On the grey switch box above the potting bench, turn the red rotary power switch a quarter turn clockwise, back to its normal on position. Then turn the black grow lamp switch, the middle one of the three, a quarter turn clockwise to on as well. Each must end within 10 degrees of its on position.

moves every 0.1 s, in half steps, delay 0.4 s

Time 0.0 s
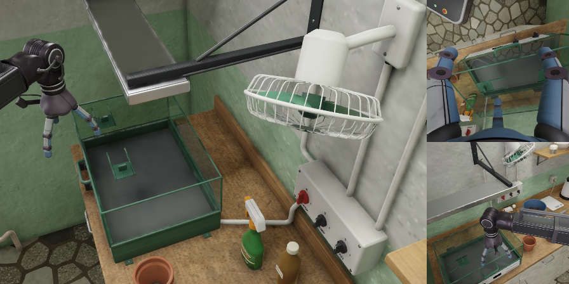C542 R398696480500600500538500592142t500418647i571541647m429541647e388634457

hold
R505500495502502499500t500506500i495497500m505497500
R511500488504506499500t500512500i490494500m510494500
R527500471512512497500t500511500i490494500m510494500
R546498451518520497500t500509499i491495499m509495499
R571494428527530494500t500506500i491495500m509495500
R594490407535538492500t500505500i490495500m510495500
R610484391542546488500t500506500i490494500m510494500
R621476384548552486500t500507500i490494500m510494500
R625470383549554484500t500508500i490494500m510494500
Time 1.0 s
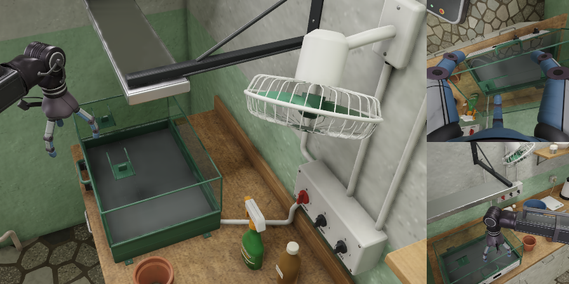C542 R401696477501600504543496590121t500431647i559534647m441534647e390634452

R627462385551556481500t500508500i490494500m510494500
R630454386548556480500t500508500i490494500m510494500
R629448390550554479500t500508500i490494500m510494500
R630442394550554477500t500508500i489494500m511494500
R629436399549552476500t500510500i489494500m511494500
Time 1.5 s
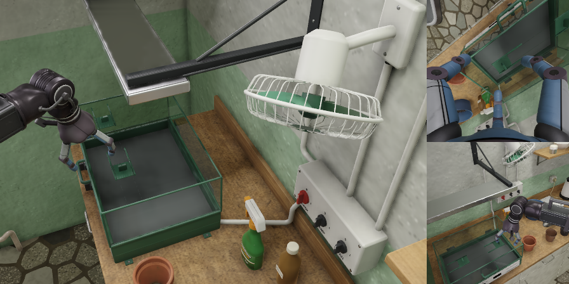C542 R424692457514594531567468567089t500442647i543525647m457525647e400634415

R628430403549550476500t500512500i489494500m511494500
R626422408549548474500t500512500i489494500m511494500
R625416412548546472500t500512500i489493500m511493500
R624412417548544470500t500513500i495497500m505497500
R623406421547542468500t500513500i495497500m505497500
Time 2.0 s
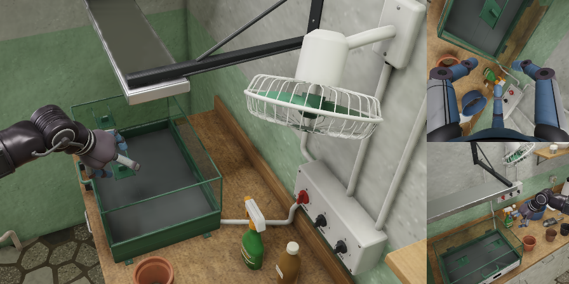C542 R449682437540577549578443526057t500456647i528516647m472516647e406634389

R622402426546540466500t500513500
R615398430544538465500t500504498i492495497m508495497
R609398436542534465500t500513493i480489488m520489488
R591406447538528466500t500502500i498499499m502499499
R575416458533522470500t500509498i493496496m507496496
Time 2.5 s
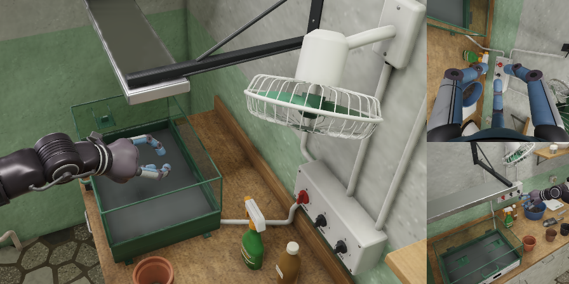C542 R473665421567550554567428484026t500476647i517510647m483510647e411634374

R556432470524516474500t500512495i487493492m513493492
R536448479517512480500t500497502i505503503m495503503
R520466488i509506505m491506505
R509480495506504492500
hold
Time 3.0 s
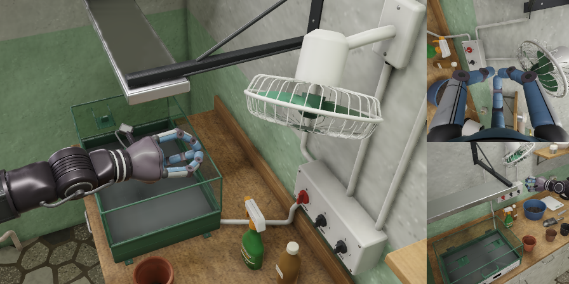C542 R492647410585521548545424453003t500487644i507504642m493503642e418634370

R502496499
Ri501501500m499501500
hold
hold
R500502500
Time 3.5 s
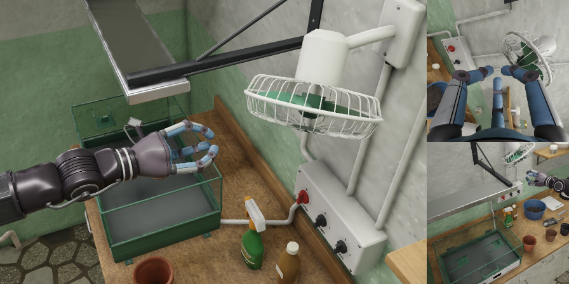C542 R496641408588512546537424447017t500483646i514508647m486508647e419634370

R500508500e500508500
R500518500e500518500
R500532500e500530500
R500544500e500542500
R500554500e500552500
R500564500e500558500
R499574498e502562499
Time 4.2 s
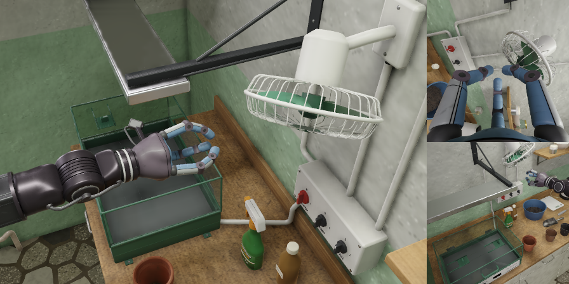C542 R496643408588511546537424447019t500482647i515508647m485508647e419636370

R499578498e502564499
R499578498e502564499
R500574500e502564499
R500570500e500564500
R500572500e502564499
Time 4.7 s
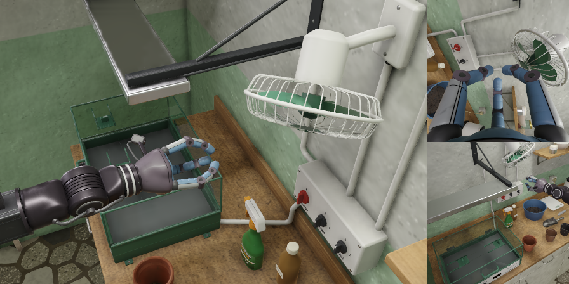C542 R496655408588513546538424447019t500482647i515508647m485508647e419647370

R500572500e502564499
R500572500e502564499
R500570500e502564499
R500570500e502564499
R500570500e502564499
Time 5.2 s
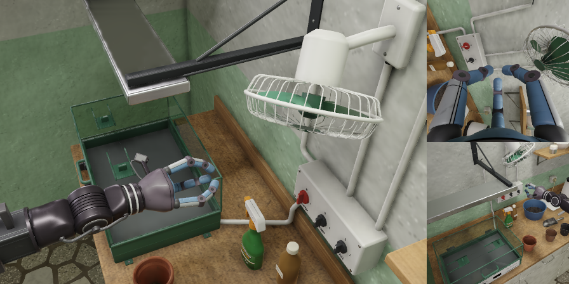C542 R496668408588513546539424448019t500482647i515508647m485508647e419660370

R500570500e502564499
R500570500e502564499
R500570500e500564500
R500572500e502564499
R500570500e500564500
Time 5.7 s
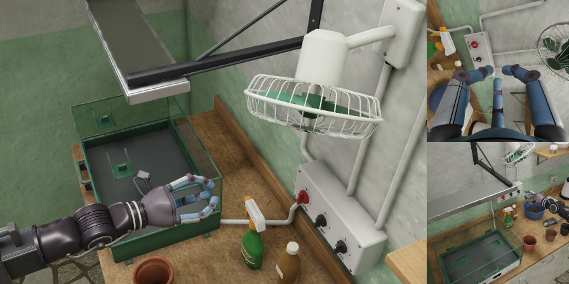C542 R496679408588513546539424448019t500482647i515508647m485508647e419670370

R500570500e502564499
R500570500e502564499
R500570500e502564499
R500570500e502564499
R502570499e502564499
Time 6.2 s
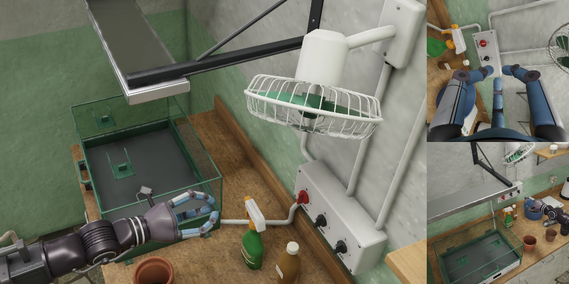C542 R496693408588513546539424448019t500482647i515508647m485508647e419685370

R501566498e500564500
R499560498e499564498
R499550498e499558498
R500538500e500544500
R500524500
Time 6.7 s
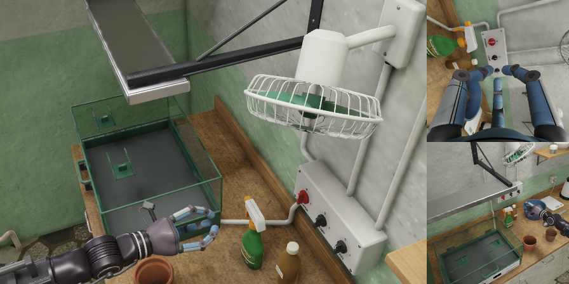C542 R496705409588513546538424448019t500482647i515508647m485508647e420697370

hold
hold
hold
hold
R510500505505500503500
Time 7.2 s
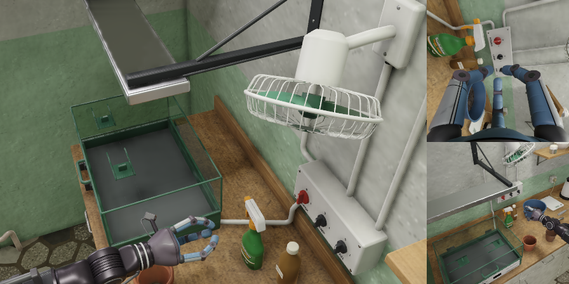C542 R496712408588511546537424447019t500482647i515508647m485508647e419705370

R522500510512498507500
R546500524525496514500
R571502536537494521500
R603502554548492530500
R629504567556490536500
R647506579557488540500
R655506585553490539500
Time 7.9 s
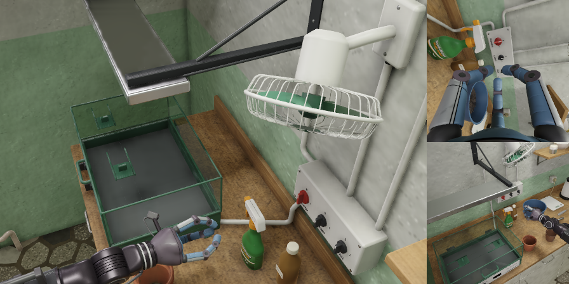C542 R499712410588512547540427444019t500482647i515508647m485508647e422705370

R651508584543492535500
R641510580534494530500
R622510569523496523500
R602510558515498516500
R575506543509498510500
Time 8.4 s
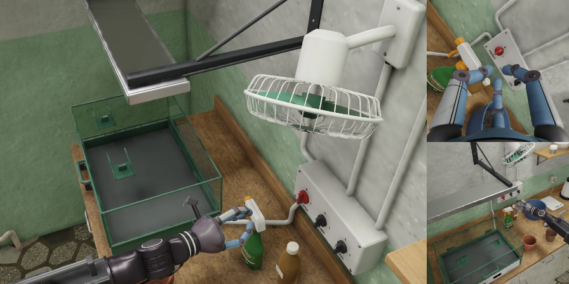C542 R524714424581514557557464427019t500482647i515508647m485508647e454705380

R550506529504500507500
R528504517
hold
R505500503500500500500
hold
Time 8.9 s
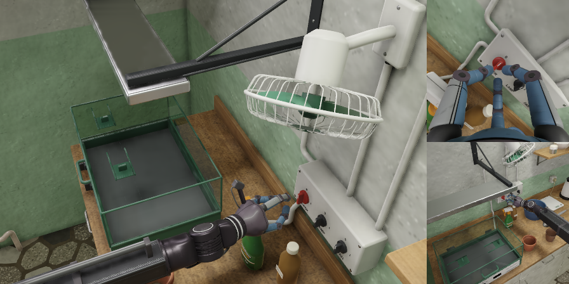C542 R545715436578516561563482424019t500482647i515508647m485508647e475705389

hold
hold
R507502502
R514504506499500502500
R521506509
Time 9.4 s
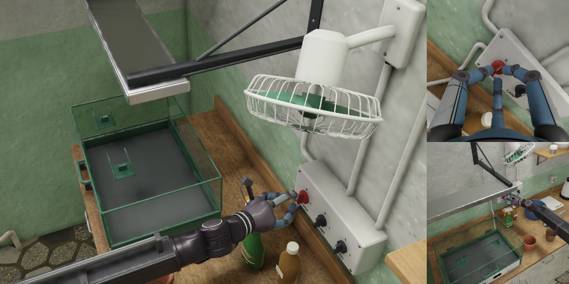C542 R548716437578517561563483424019t500482647i515508647m485508647e477705390

R526504511
R526502511504500505500
R523502508511502509500
R520504505523506521500
R515506500536510531500
R510508499552514545500
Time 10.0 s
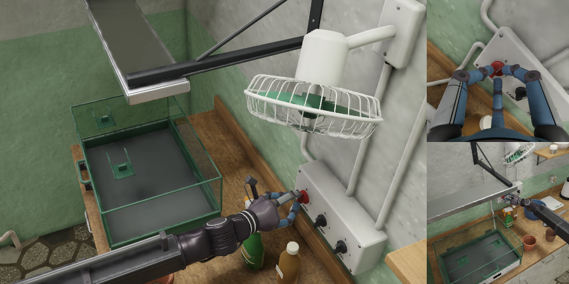C542 R551716439577518561563483424019t500482647i515508647m485508647e480705391

R505508496566518556500
R503508495574518564500
R503508495579520567500
R503508495580520569500t500501500
R503506497580522571500
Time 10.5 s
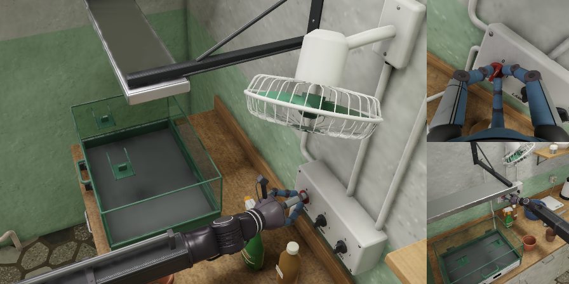C542 R554717439577520560560509420019t500482647i515508647m485508647e483705392

R505506496580522569500
R506506498580524569500t500505498m496497501
R506506500577526567500t500506498m495497501
R506508500577526565500m495496501
R504508501574526564500t500507497m494496501
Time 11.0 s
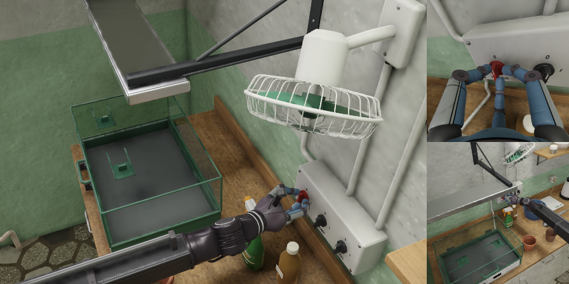C542 R554719439576522561529573438021t500479648i515508647m489512646e484705391

R504508501574526562500m494495501
R503508503572526563500t500507497m494495501
R503508503569526561500t500508497m494494501
R501506504564522557500m494493501
R501506504555520549500m494492501
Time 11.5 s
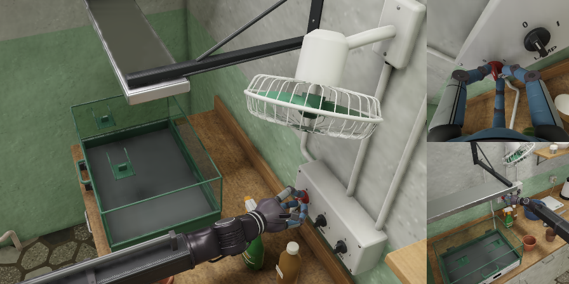C542 R554720439576524561486597480020t500480647i515508647m487512646e485706392

R504504505545516539500t500508498m494492501
R504504505534512530500m494491500
R504504505522508519500
Rt500508497m494490500
hold
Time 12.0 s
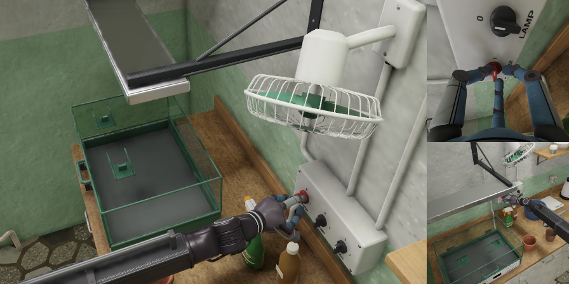C542 R553721439576526560454586522020t500481647i515508647m485511647e484705392

Rm494489500
Rm494488500
hold
R507502502498500499500t500509496m493487499
R504502501484494488500
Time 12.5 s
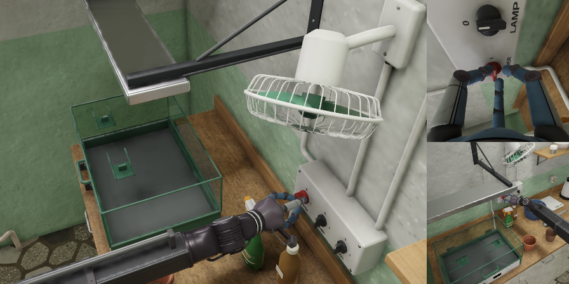C542 R553721439576526560448580531020t500481647i515508647m486511647e484705393

R501500498470490475500m493487499
R490498493456484463500t500510496m493486499
R480496487450482456500
R476488476449484452500
R479482462448486448500t500509496m497490498
R492478444444488443500t500505497m503502499
R510478433436490437500t500495502m504507500
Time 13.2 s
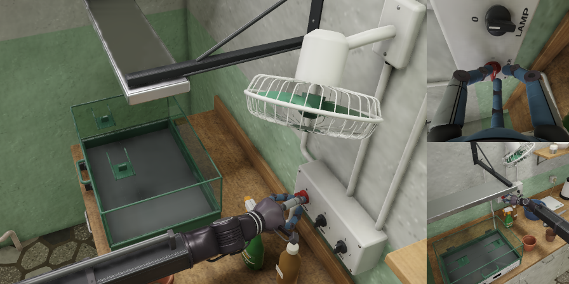C542 R553721438576526560460591513020t500482647i515508647m482507648e483705392

R518480424422490431500t500492503m504508501
R522486423411488428500t500493503m503507501
R522494431399486425500
R520500445394484426500
R516502460387482426500
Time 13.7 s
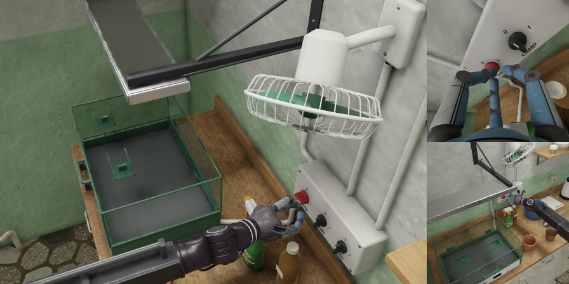C542 R552717429579520557495596474017t500486645i515508647m483504646e479705384

R511504474386480429500
R509502487389478432500
R508502498396478436500
R512500505414482446500
R515500508434486457500
